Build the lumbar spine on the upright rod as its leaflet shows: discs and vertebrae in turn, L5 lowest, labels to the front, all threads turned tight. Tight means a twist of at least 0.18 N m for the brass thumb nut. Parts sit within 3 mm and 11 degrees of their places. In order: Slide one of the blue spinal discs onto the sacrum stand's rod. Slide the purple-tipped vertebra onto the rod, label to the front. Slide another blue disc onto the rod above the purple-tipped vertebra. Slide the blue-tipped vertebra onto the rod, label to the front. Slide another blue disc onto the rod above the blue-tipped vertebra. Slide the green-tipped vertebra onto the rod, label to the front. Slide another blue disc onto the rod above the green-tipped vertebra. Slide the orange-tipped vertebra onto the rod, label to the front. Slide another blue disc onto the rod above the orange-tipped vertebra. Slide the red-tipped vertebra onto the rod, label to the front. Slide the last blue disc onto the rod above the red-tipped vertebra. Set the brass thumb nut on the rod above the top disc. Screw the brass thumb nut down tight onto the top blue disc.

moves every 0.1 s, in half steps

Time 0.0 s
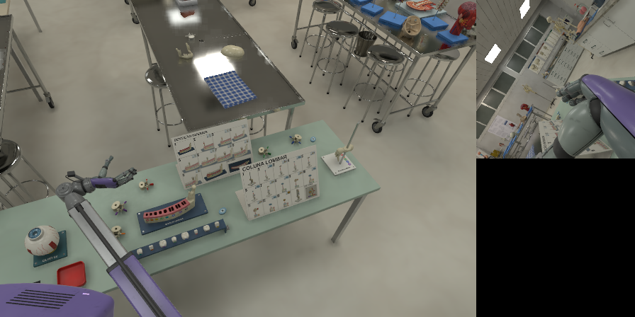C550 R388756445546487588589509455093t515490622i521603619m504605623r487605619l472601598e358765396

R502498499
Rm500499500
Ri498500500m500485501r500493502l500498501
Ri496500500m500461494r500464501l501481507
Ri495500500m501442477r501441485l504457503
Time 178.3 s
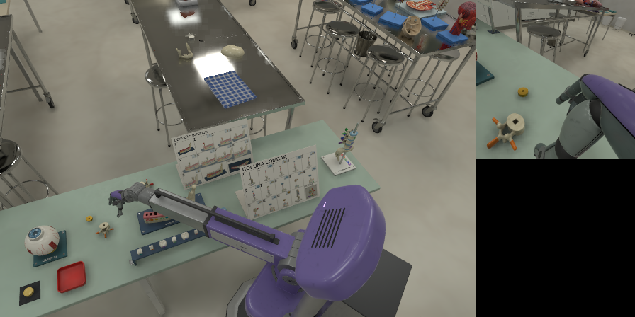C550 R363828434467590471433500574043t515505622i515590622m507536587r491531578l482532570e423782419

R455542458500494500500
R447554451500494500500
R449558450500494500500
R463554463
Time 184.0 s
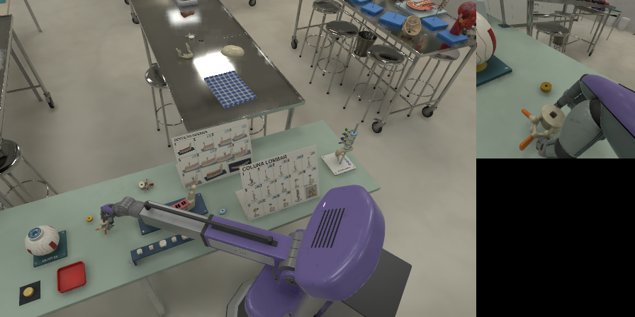C550 R352840423468590470432500574026t515512622i515575623m507532572r492528565l483531557e414790410

R597444535500536500500
R609450540500540500500
R614454542500544500500
R617454543500544500500
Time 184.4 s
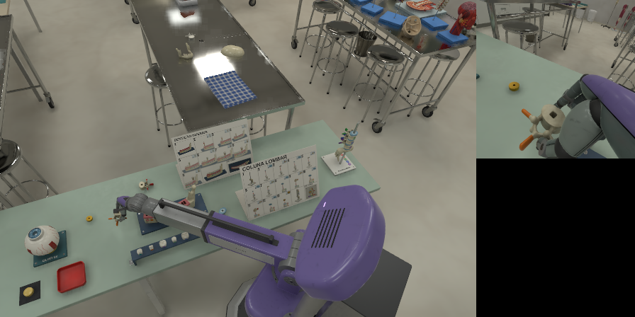C550 R372828430461590480455500589026t515512622i515575623m507533570r492529564l483531557e431782408

R616456541500544500500
R613454540502544499500
R614454542502544499500
R614456542501544497500
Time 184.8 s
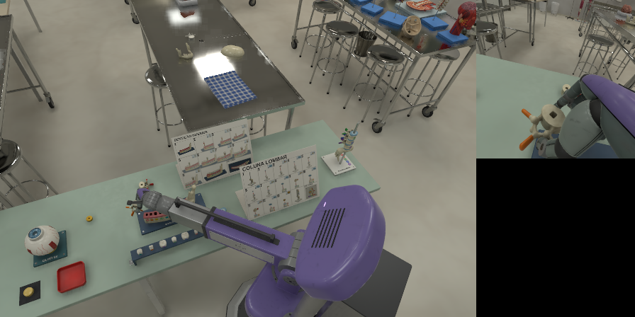C550 R391821437456590490478500598026t515512622i515575623m507533570r492529564l483531557e447775405

R612456541499544498500
R612454541499546498500
R613456543500544500500
R612456541502544499500
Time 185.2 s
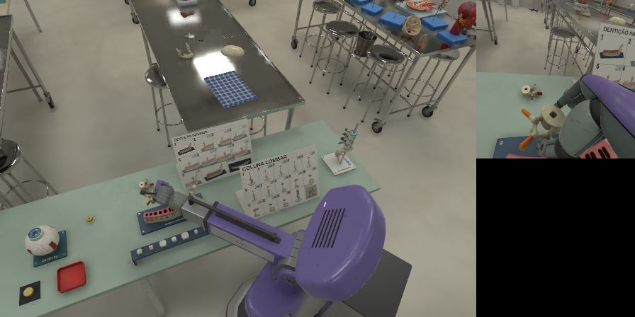C550 R415812446456590504510500599026t515512622i515575623m507533570r492529564l483531557e460768405

R614456542501544497500
R614454542499546498500
R612456541499544498500
R613456543500544500500
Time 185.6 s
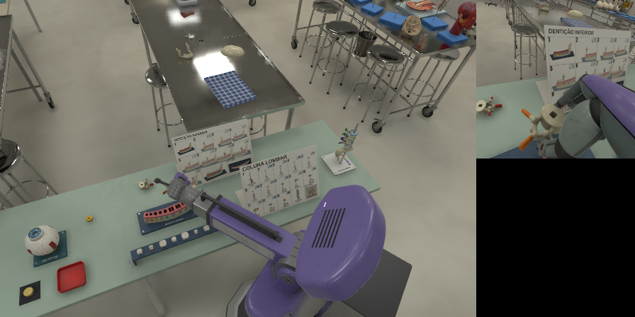C550 R436803454459590516538501593026t515512622i515575623m507533570r492529564l483531557e471761406

R612456541501544497500
R613456543501546497500
R613456543501546497500
R611456544500546500500
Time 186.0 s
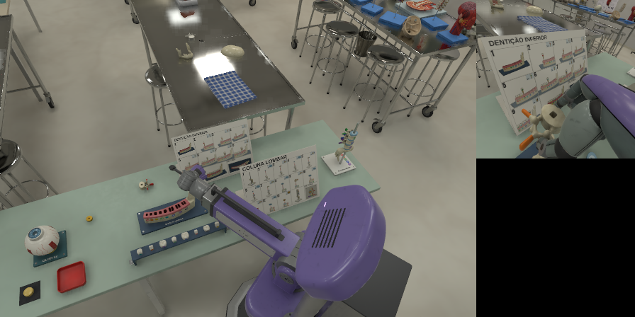C550 R457795462465590528562500578026t515512622i515575623m507533570r492529564l483531557e480754410

R610456542500544500500
R610456542499544498500
R611456544501546497500
R611456544499546498500
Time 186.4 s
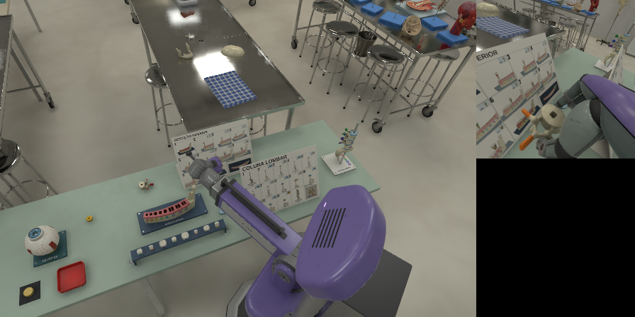C550 R478787470474590536582501557026t515512622i515575623m507533570r492529564l483531557e489748417

R608456543499544498500
R610456542499544498500
R612458541501542497500
R615460539501540497500
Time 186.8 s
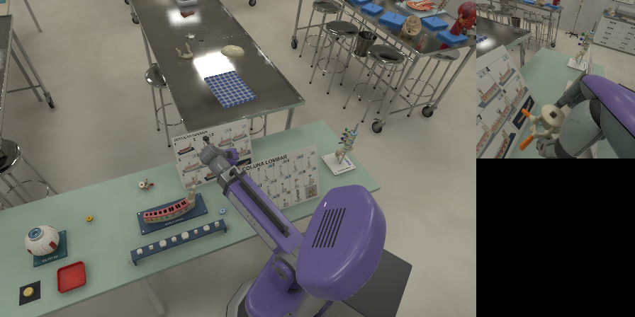C550 R499779478485590541595501532026t515512622i515575623m507533570r492529564l483531557e498741427

R618466536502536499500
R620472532500530500500
R622478527499526498500
R623480524499524498500
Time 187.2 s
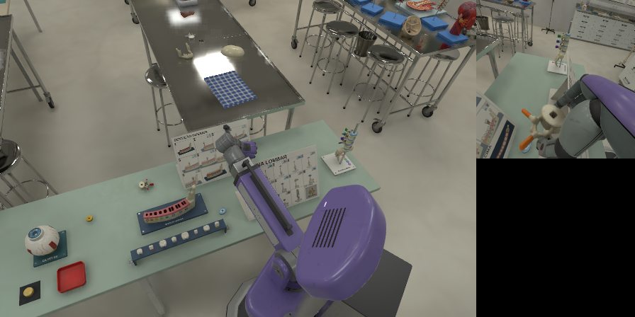C550 R522773484494590543599501513026t515512622i515575623m507533570r492529564l483531557e511736435

R623482524501524497500
R626482525501524497500
R626482525501522497500
R623480524500522500500
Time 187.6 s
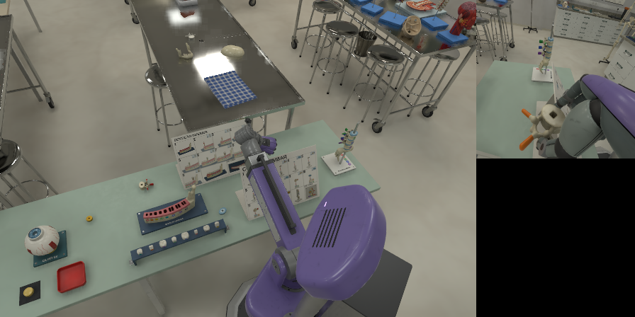C550 R545770488501590544600500498026t515512622i515575623m507533570r492529564l483531557e526734441

R623480524500522500500
R623482524499524498500
R623482524501524497500
R624482526501524497500
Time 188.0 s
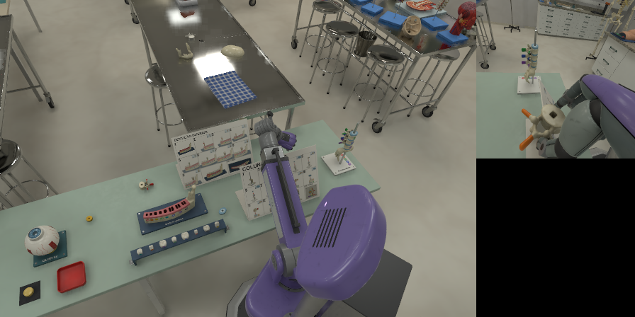C550 R569767492507590543599501483026t515512622i515575623m507533570r492529564l483531557e542731449

R624480526500522500500
R624480526499522498500
R623480524499522498500
R623480524501522497500
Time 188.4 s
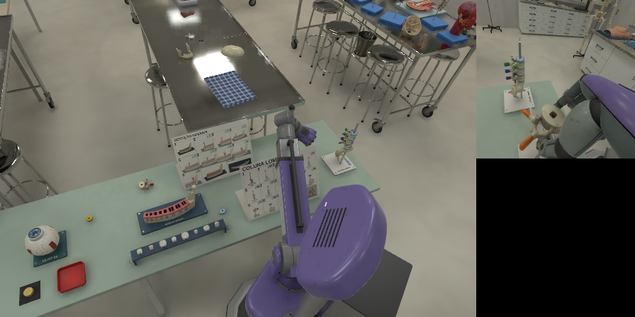C550 R592763496513590541595501469026t515512622i515575623m507533570r492529564l483531557e559728457

R626480525502522499500
R623482524502522499500
R623482524499524498500
R624480526499524498500
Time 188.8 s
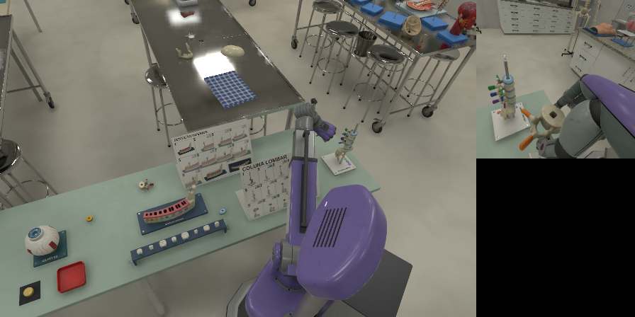C550 R616760501519590539590501456026t515513622i515575623m507533570r492529564l483531557e577724467

R624480526499522498500
R624480526502522499500
R623482524502522499500
R623480524499522498500
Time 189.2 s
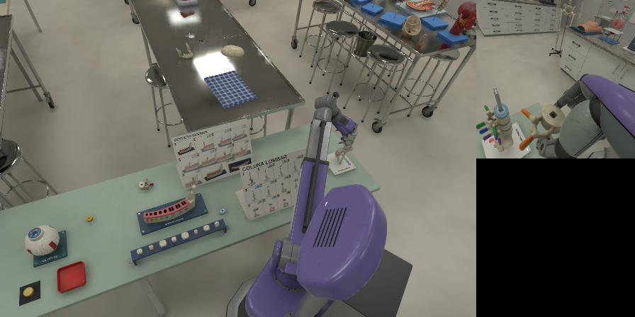C550 R636757505524590537583501444026t515513622i515575623m507533570r492529564l483531557e596721477

R618482524499522498500
R606482522499520498500
R581488517502514499500
R553490511502510499500
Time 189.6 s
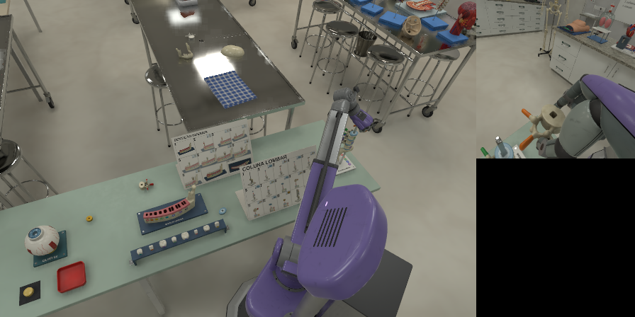C550 R659753509529590532574500433026t515513622i515575623m507533570r492529564l483531557e613718486

R524494503
R507496501
hold
hold
hold
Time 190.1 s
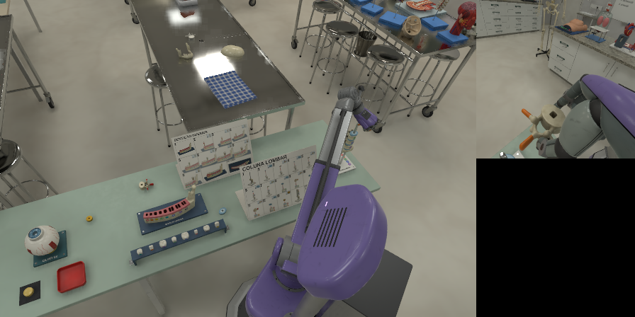C550 R663753509530590532573501431026t515513622i515575623m507533570r492529564l483531557e617717488

hold
R496498497
R494500497
hold
hold
